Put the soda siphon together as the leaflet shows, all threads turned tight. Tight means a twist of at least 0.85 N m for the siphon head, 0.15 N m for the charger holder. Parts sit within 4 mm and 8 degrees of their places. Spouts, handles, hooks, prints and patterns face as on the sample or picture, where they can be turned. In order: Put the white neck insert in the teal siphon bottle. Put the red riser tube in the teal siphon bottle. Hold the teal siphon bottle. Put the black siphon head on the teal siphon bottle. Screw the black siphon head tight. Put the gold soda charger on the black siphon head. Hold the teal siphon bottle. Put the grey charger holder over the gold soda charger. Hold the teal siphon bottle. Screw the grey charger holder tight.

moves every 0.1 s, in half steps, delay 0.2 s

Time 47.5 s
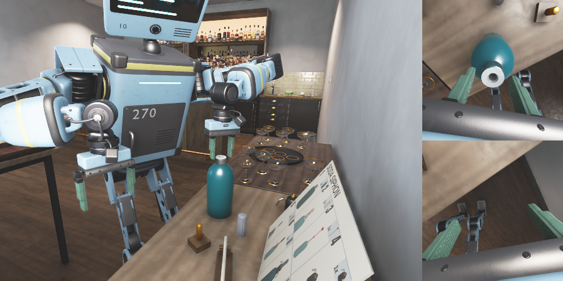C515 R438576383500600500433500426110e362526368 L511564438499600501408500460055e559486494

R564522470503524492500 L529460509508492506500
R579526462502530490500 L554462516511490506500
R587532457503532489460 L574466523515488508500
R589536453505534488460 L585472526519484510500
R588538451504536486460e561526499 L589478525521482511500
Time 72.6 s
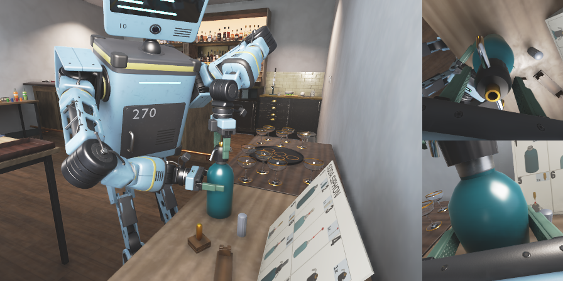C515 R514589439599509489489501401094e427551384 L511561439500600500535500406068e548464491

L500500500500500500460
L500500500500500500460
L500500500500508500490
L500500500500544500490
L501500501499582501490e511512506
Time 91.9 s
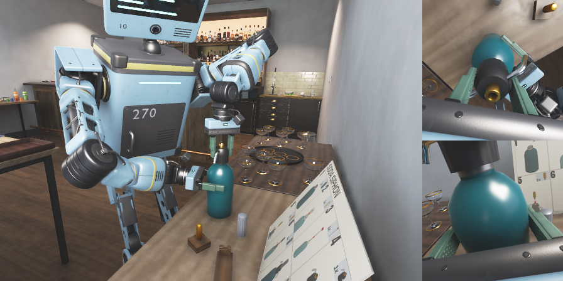C515 R514589439599509489489501401094e427551384 L511563439500600500406500465051e549466491

L500502500499592501500
L500502500499600501500e512518505
L497502500499602501500
L499502499499602501500
L500502500500602503500
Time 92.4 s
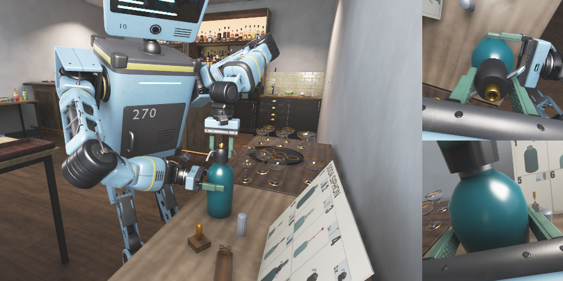C515 R514589439599509489489501401094e428552384 L511563439501600500405501532051e552470491

L499502499500600503500e510520502
L497502500500600503500
L497502500500602503500
L500502500500602503500e510516505
L497502500500600503500
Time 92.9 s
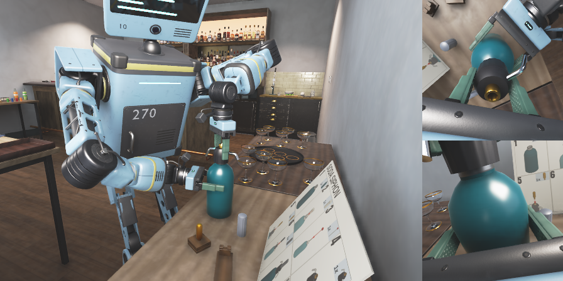C515 R514589439599509489489501401094e428552384 L511563439501600500471501596051e554475492

L497502500503600503500
L500502500503600503500e507516502
L499502501503600503500
L499502501503602503500
L499502501503578503500e504508502
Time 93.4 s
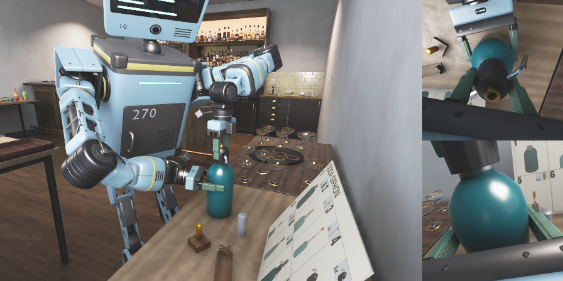C515 R514589439599509489489501401094e427552384 L511563438501600499561500579051e557479493

L499502501503540503500
hold
hold
L496502501503512503516
hold
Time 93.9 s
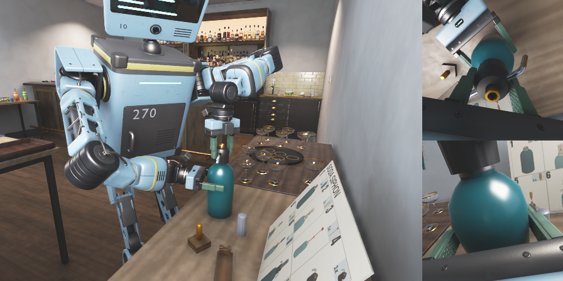C515 R515589439598509485485500401094e428553385 L511563438501600499587500549051e557480494

hold
hold
L500498500500502500500
hold
L500500500
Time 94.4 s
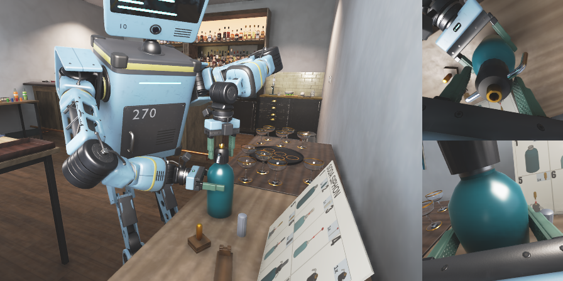C515 R514589440599509489489500401093e428552384 L511564439500600500590500545067e557481494

hold
hold
L500488500500498500500
L500472500500496500500
L500456494500492500500
L504448486500488500500
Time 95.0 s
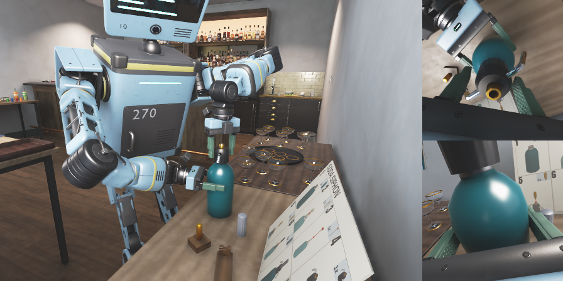C515 R514589440599509489489501401093e428551384 L511562439500600500589500545067e557480494

L508464461500482500500
L515488436501474499500
L518512415501470499500
L517526405500466500473e468522434
L514538404500466500500e463526431
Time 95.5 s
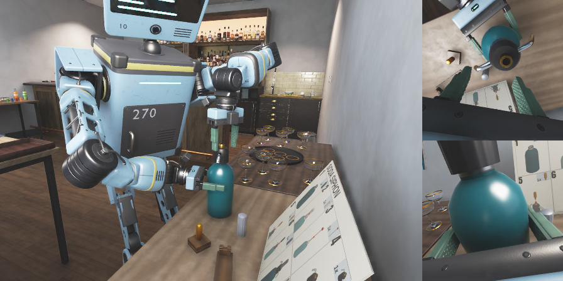C515 R514589440599509489489501401093e428551384 L514553428500600500580500560067e555477492

L507550408500466500500
L495564419499464499500
L483570430499464499500
L468574446497464500500
L453578462497464500500
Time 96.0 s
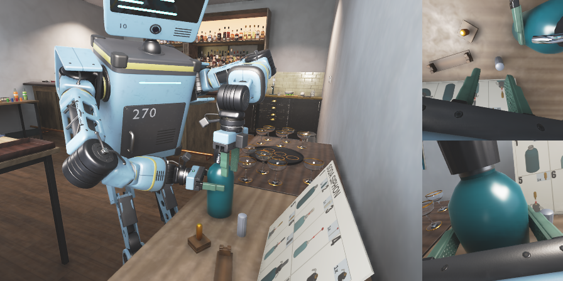C515 R514589440599509489489500401093e428551384 L516566404500600501556500583040e545486473

L443580476499464499500
L437576484500464500500
L441570488500466500500e455534468
L449560491499472499500
L462542494499480499500
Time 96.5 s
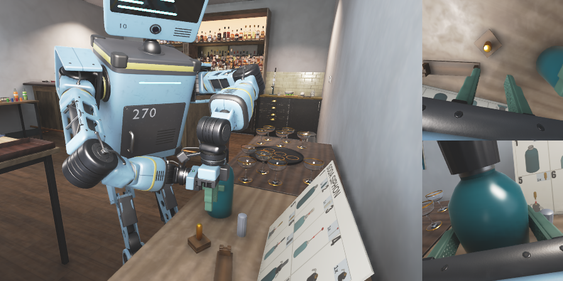C515 R514589440599509489489501401093e428551384 L502587395499600500525500597040e534500460

L476526497499488501500
L490512498499494501500
hold
hold
L500500500
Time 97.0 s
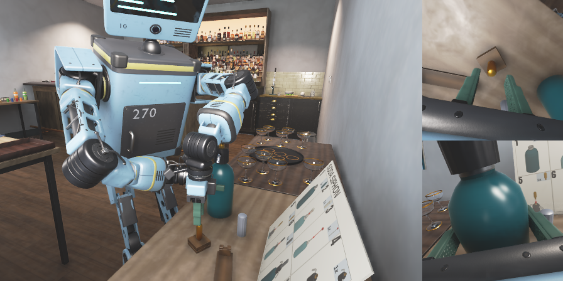C515 R514589440599509489489501401093e428551384 L495595394499600499511501599040e527505455

L500502500
L501510499501500499500
L503522497501500499491
L501536499
L501544501
L500538500
L500528500
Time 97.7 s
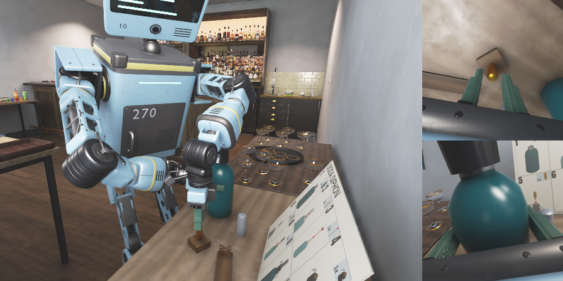C515 R514589440599509489489501401093e428551384 L495601394500600500511500599031e525509454

L500514500
L500504500
hold
L500500500500500497469
hold
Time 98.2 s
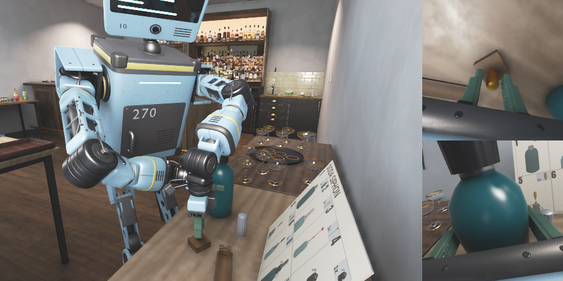C515 R514589440599509489489501401093e428551384 L495606394500600500511500599031e524513454

L499500499500502500500
hold
hold
hold
L500488500500498500500
L500472500500494500500
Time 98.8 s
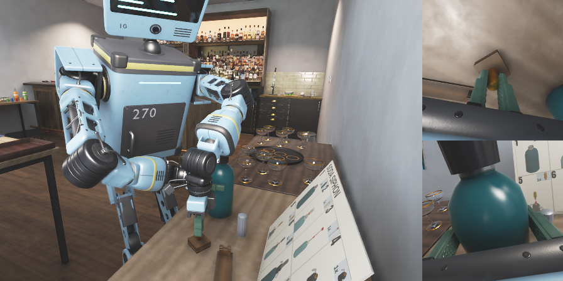C515 R514589440599509489489501401093e428551384 L495606394501600500512500599017e524513454

L501450501500490500500
L500434503500486500500
L498426510500476500500
L498424515501468499500
L498424518501466499500e512434513
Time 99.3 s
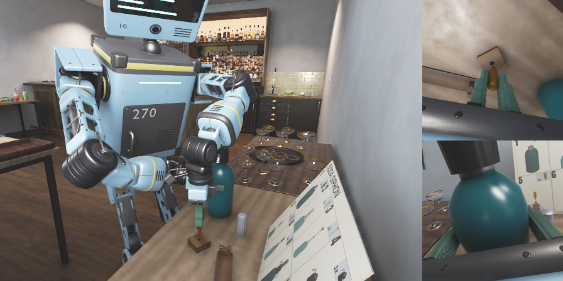C515 R514589440599509489489501401093e428551384 L495596394501600500505500600016e526506455

L498424518501464501500
L502424520501464501500
L503426524500464500500
L506426527500464500500
L508424530501464499500
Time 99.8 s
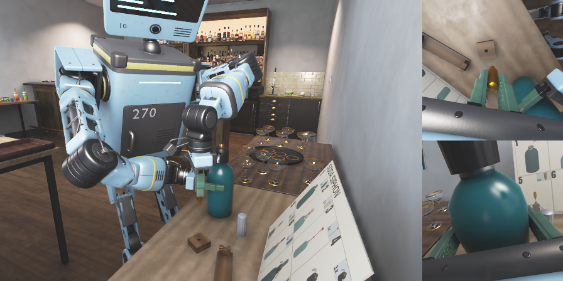C515 R514589440599509489489501401093e428551384 L495575399500600500473500596016e531489459

L514424533501464499500
Re497500497 L515424538500464500500e517438543
L519426542500464500500e517438549
L523430547500466500500e520446552
L526436550503466500500e521450556
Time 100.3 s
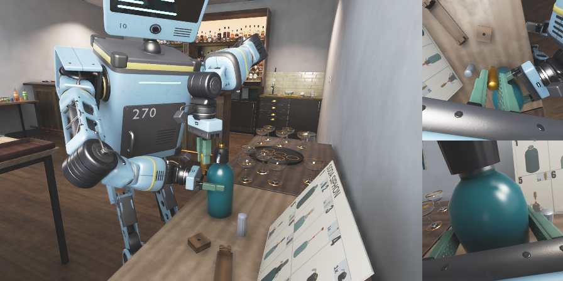C515 R514589440599509489489501401093e428551384 L497555408501600500442500581016e536473469

L527442554503464500500
L529462563501464499500
L533478567500466500500
L533494567500468500500
L531504561500472500500
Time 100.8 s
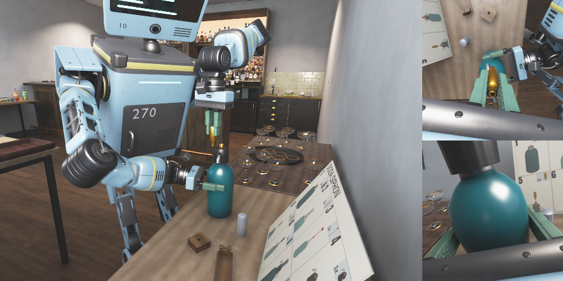C515 R514589440599509489489501401093e428551384 L504539423501600500418500557016e541459486

L523506547501482499500
L514504531501488499500
L506504513
hold
hold
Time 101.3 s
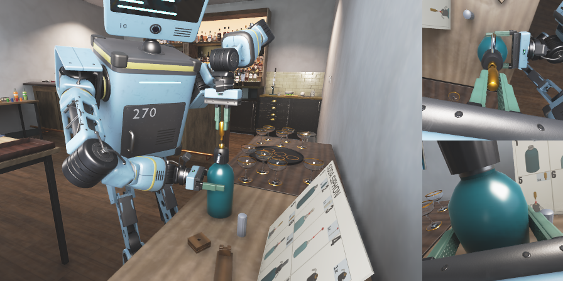C515 R514589440599509489489501401093e428551384 L511539438501600500407500537016e547457500

hold
L499508501
L498516504
L500522503
L499524501
L499524501
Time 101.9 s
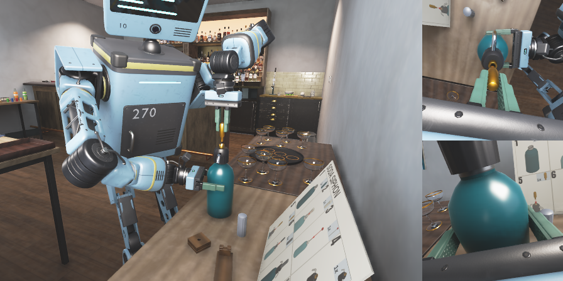C515 R514589440599509489489501401093e428551384 L511541439501600500407501537016e547457499

L500518500
L500510500
hold
hold
L499500499500500500522
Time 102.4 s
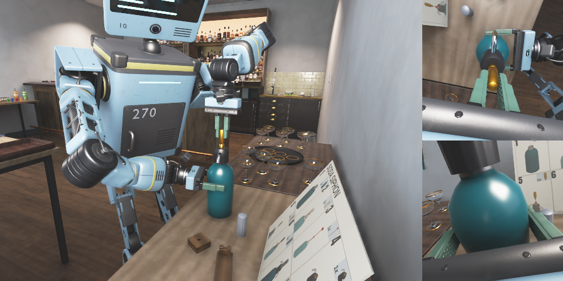C515 R514589440599509489489501401093e428551384 L511546439501600500407500537016e548459498

hold
hold
L500500500
hold
hold
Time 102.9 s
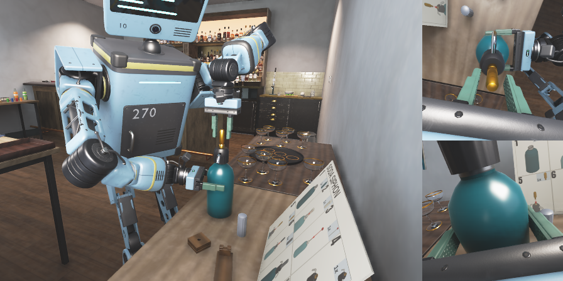C515 R514589440599509489489501401093e428551384 L511546439501600500407501537038e548459498

L500488500500498500512
L501474499500496500500
L503458495500494500500
L506452486500490500500
L519470467500488500500
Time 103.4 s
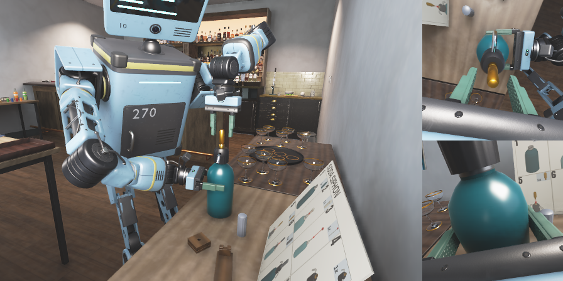C515 R514589440599509489489501401093e428551384 L511543439501600500407501536050e548458499

L531498445500488500500
R499500499 L538530434501484501500
L541554431500480500500
L538572437500478500500e492540443
L533582444500476500500e492544446
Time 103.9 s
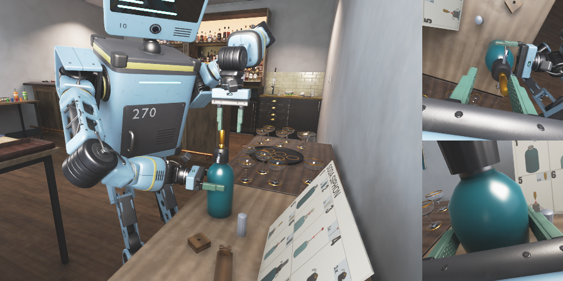C515 R514589440599509489489501401093e428551384 L518539428500600501403500525050e547460495

L528586448499474499500
L527590452499476499500
L522592456499476499500
L519596461499478499500e498576459
L513598470497480500500e502580469
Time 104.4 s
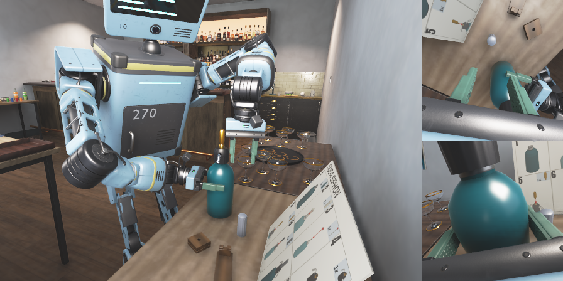C515 R514589440599509489489501401093e428552384 L527561413499600501400499502050e546474480

L507600481497484500500e499574474
L493590495499490499500e502570485
L485576508e505560493
L487552509
L490530507
